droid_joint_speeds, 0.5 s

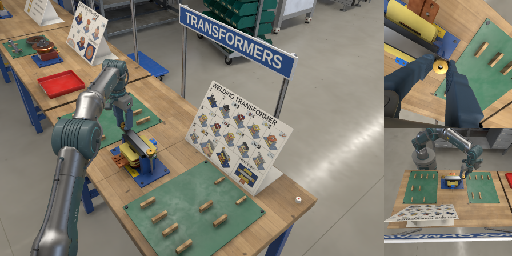R joints -50 48 47 0 85 33, 487 542 130, -1 -1 -100, -29 96 0, 31. Torso joints 35. Base. Camera 114 -413 929, 48 61 -63, 81 -59 4

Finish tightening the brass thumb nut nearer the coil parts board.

[0.04, 0.04, -0.08, 0.00, 0.04, 2.19, 1.00, 0.000, 0.000, 0.000, 0.000]
